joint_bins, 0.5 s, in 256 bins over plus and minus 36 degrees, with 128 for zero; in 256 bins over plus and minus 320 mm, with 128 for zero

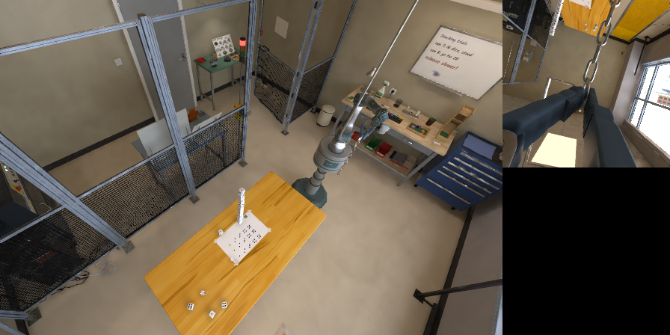R joints -11 -11 89 -57 49 58, 555 -56 964, 84 -48 -26, 49 87 -1, 5. Torso joints 381. Base. Camera 1782 -597 1926, -60 -10 -79, -26 96 8

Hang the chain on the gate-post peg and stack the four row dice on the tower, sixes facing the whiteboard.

166 105 140 188 152 80 0 128 128 128 128
